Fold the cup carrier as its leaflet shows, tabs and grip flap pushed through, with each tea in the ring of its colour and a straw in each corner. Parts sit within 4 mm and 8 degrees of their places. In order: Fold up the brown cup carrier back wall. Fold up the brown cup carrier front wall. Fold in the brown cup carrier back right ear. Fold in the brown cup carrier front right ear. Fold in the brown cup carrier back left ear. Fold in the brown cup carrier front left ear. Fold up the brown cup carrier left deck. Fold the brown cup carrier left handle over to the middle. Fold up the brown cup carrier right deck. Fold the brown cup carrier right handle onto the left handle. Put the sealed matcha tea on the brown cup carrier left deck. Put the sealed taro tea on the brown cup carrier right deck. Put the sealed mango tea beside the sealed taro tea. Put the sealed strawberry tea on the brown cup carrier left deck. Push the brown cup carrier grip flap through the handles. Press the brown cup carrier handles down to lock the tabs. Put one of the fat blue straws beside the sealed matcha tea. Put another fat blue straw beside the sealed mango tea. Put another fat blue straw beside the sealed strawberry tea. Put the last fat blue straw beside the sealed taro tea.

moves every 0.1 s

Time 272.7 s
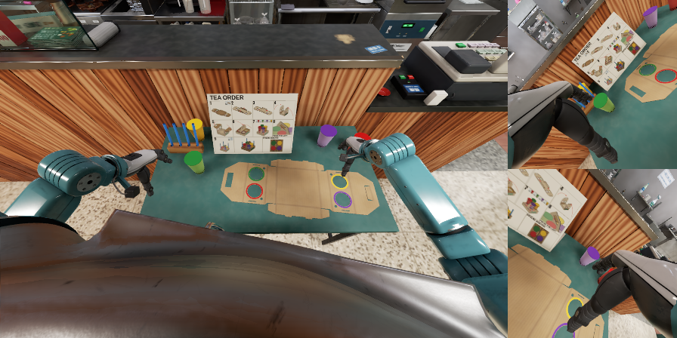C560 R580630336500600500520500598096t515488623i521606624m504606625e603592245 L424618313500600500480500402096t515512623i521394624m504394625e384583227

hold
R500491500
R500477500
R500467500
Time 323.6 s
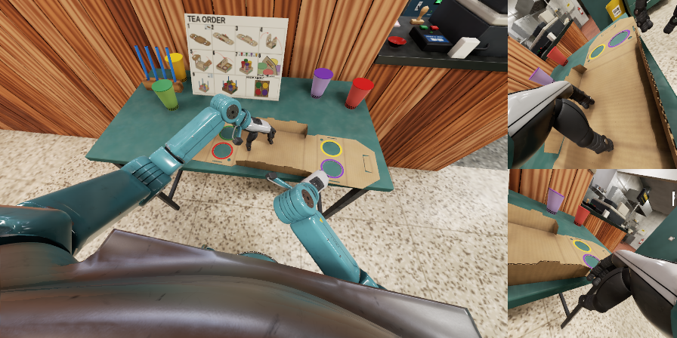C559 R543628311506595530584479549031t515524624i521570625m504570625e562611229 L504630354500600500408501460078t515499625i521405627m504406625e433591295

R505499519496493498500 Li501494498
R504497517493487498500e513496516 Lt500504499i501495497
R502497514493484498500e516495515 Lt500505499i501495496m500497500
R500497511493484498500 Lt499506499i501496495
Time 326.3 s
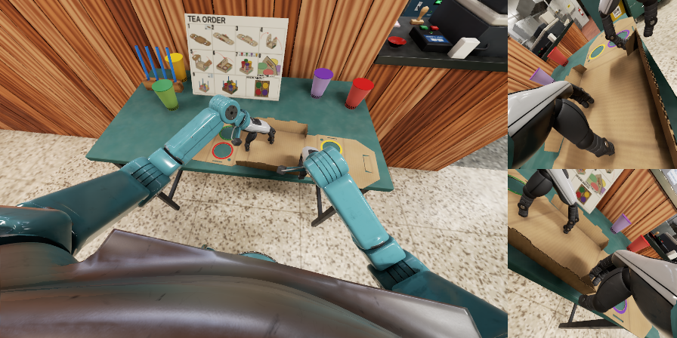C559 R539624322500600500528500596030t515524624i521569626m504570625e574605245 L504630354501600501408502460084t515503624i521404626m504404625e432591295

R498501502 Lt500496501
R497501502m500495500
R496500502t500504500m500495500
R496500502t500504500i500501500m500495500e499499504 Lt501496501
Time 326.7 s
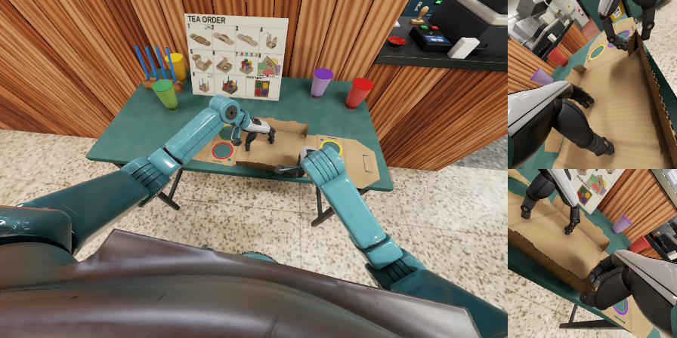C559 R537624322500600500528500596021t515530624i521569625m504563625e573605246 L504630354501600501408502460084t515503624i521404626m504404625e432591295

R496500502m500495500e500499504
R497500502t500504500m500495500
R496500502t500504500i500501500m500495500 Lm499494500
Rm500495500
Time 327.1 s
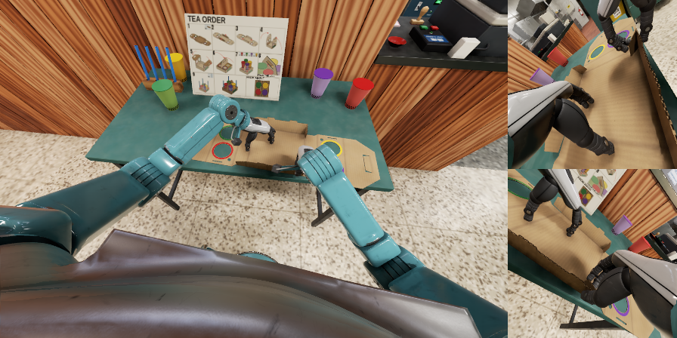C559 R536624322500600500528500596015t515533624i521570625m504557626e573604247 L504629354501600501408501460084t515502625i521404626m504404625e432591295

Rt500502499i500499500m500499499 Lt501496500
Rt501506498i500496500m500499499
Rm500500499
Ri500496499m500498499
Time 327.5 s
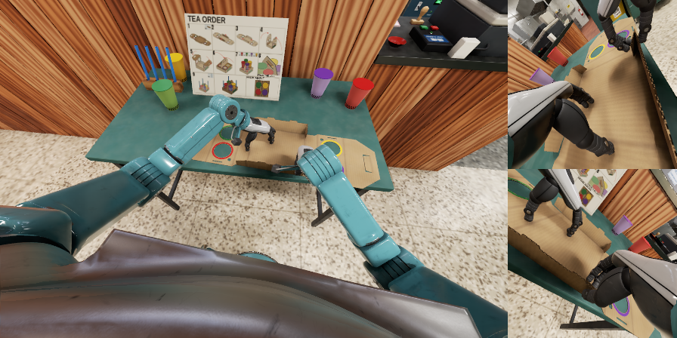C559 R536624322500600500528500596011t515536623i521566625m504557625e573604247 L504630354501600501408501460084t515502624i521404626m504403625e432591295

R500500501t501504499i500497499m500497499
Rt501504499m500496498
hold
Rt501505499i500499500m500497499 Lt501496501m500496501
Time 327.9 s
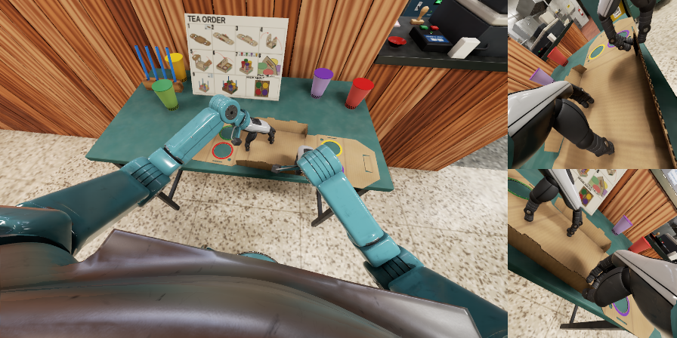C559 R535624322500600500528500596008t515537623i521564624m504556625e573604247 L504630354501600501408501460084t515502624i521404626m504403625e432591295

hold
Ri500499500
Rt501502499m500497499
hold
hold
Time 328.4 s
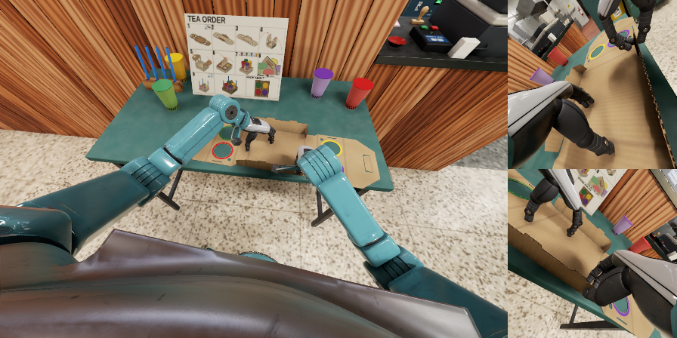C559 R535624322500600500528500596006t515538623i521563624m504555625e573604247 L504630354501600501408501460084t515502624i521404626m504403625e432591295

Rt501503499 Lm499496501
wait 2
R500501503t501502499m500498499
R501501505t500501500m500499500 Lm499496501
R501500506t500499500i500501500m500501500
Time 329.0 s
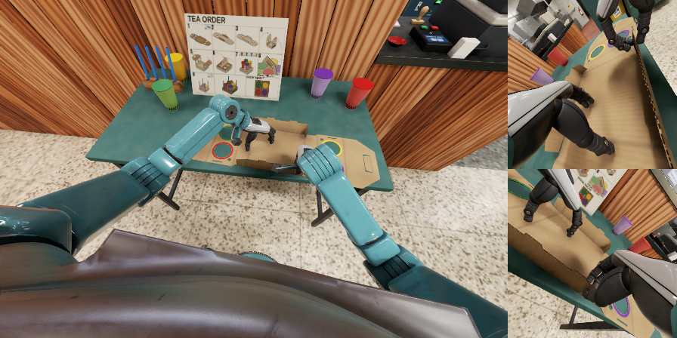C559 R535624323500600500528500596006t515537623i521563624m504555625e573604248 L504629354501600501408502460084t515502624i521404626m504404625e432591295

R501498505t500499500i500502500m500502500 Lm499497501
R501488504t500498500i500503500m500503500
R501478506t500499500i500503500m500503500
R501475513502496500500t500493500i500507501m500508500e507489518 Lt500496501
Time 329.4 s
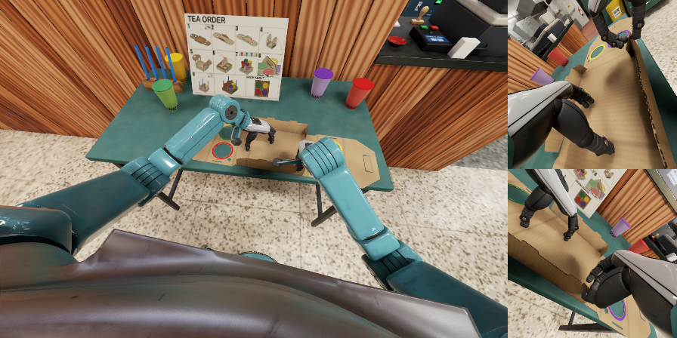C559 R536619325500600500528500596013t515534624i521566624m504558625e572603251 L504629354501600501408502460084t515502624i521404626m504404625e432591295

R503480521504492500500t501489500i500508501m500512500e513487517 L499506499
R505487528506488500500t501491501i500505501 L500493499
R504493533508486500500i500501500 L499477500t500498500m500498500
R504495534509485501500i500498500 L500462501t500497500i500503500m501503499
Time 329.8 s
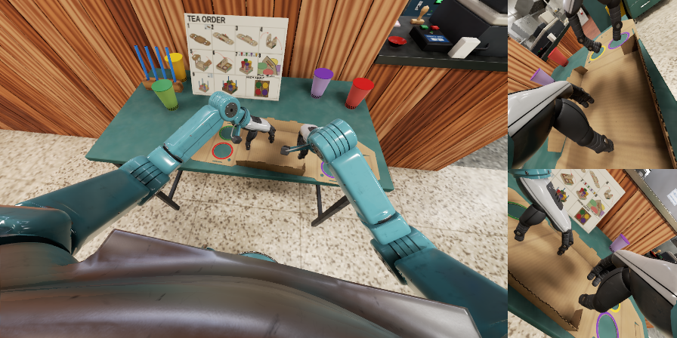C560 R537613336499600508512492599032t515524624i521573625m504570625e577598257 L503626353500600500408500460082t515499625i521404626m503401626e432590295

R504496534509484501500i500497500 L500459502500499500500t500492500i499507501m501506499
R505496534509484501500 L498470512500493500500t500503500i500499500m500502500
R505496535510485501500 L496485524499486500500t500506499i500497500
R505497535510485500500 L496495530499482500500
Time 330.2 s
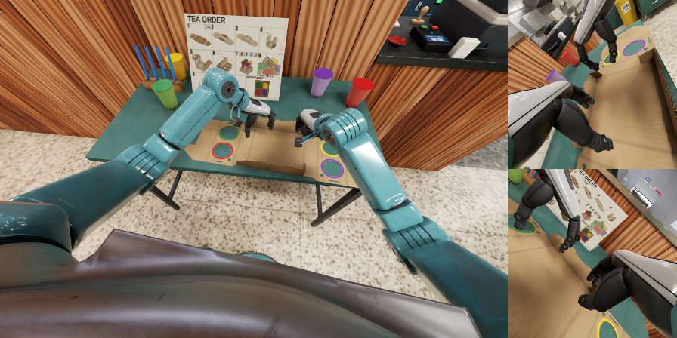C560 R539611351495598521490479597031t515524625i521570625m504570625e582594261 L503613359500600500413500451080t515499625i521405626m504405626e433585300

R504497534509484500500 L496499530500482500500
R504497533508484501500 L495501530501482500500
R505497530508486501500 L496501530501481500500
R504498519506492501500 L496502530500481500500
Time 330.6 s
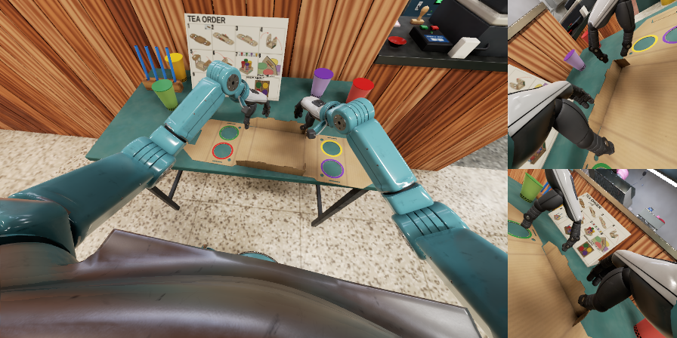C560 R540609366489595530469468589031t515524625i521570625m504570625e585587267 L501613372500600500430500429083t515502624i521404626m504405626e438582303

L496502530500482500500
L495501530501482501500
R499501500500500500500 L495501531501481501500
L495501531501481500500
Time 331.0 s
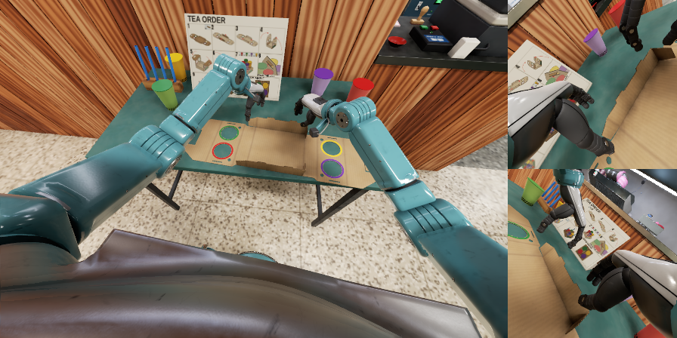C560 R541609368488594532467466588031t515524625i521570625m504570625e585587267 L499613385500600499452499413083t515503624i521404626m504404626e445576307

L496501529501483500500
L498501518501489500500
hold
hold
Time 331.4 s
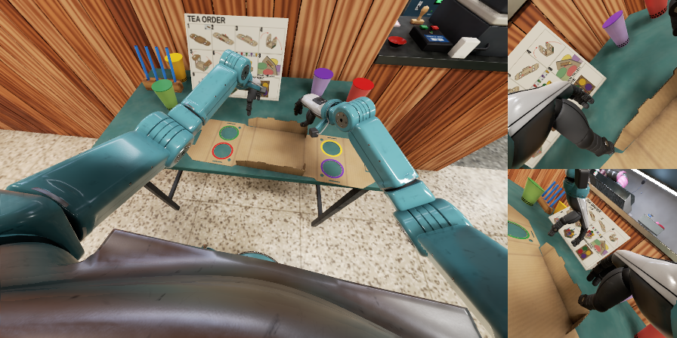C560 R541609368488594532467466588031t515524625i521570625m504570625e585587267 L498614393500600500467500406083t515503624i521404626m504404626e451571309

hold
L500500501
hold
L500500500
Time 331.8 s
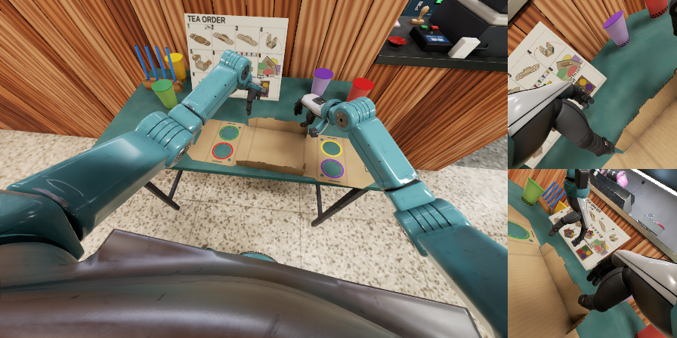C560 R541609368488594532467466588031t515524625i521570625m504570625e585587267 L498614393500600500467500406083t515503624i521404626m504404626e451571309

hold
hold
R500499499
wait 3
Rt500495500i500506500m500505500 Lt500493500i500504499m500505499
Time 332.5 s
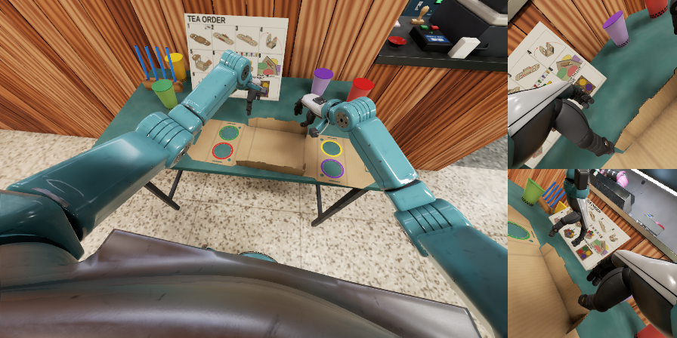C560 R541609367488594532467466588031t515524625i521570625m504570625e585587267 L498614393500600500467500406083t515502624i521404626m504405626e451571309

Rt500489500i500511500m500511500 Lt500488500i500510499m500511499
Rt500484500i500516500m500515500 Lt500487500i500511500m500512500
Rt500482500i500517500m500517500 Lt500488500i500513500m500512500
Rt500483500i500515500m500516500 Lt500489500i500513500m500512500
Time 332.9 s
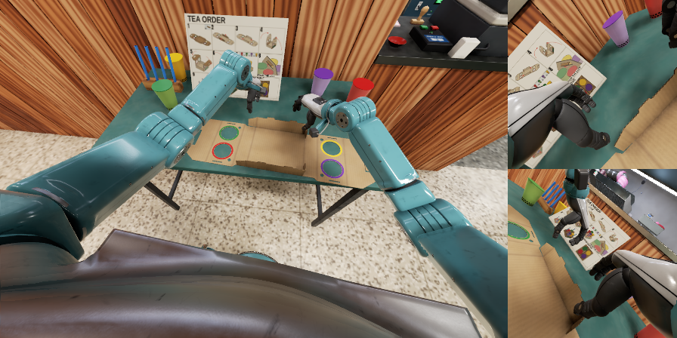C560 R541609367488594532467466588068t515506625i521589625m504588625e585587267 L498614393500600500467500406053t515487624i521419625m504419625e451571309

Lt500490500i500512500m500512500
Lt500491500i500505500m500505500
Lt500498500i500505500m500505500
Ri500501500 Lt500498500
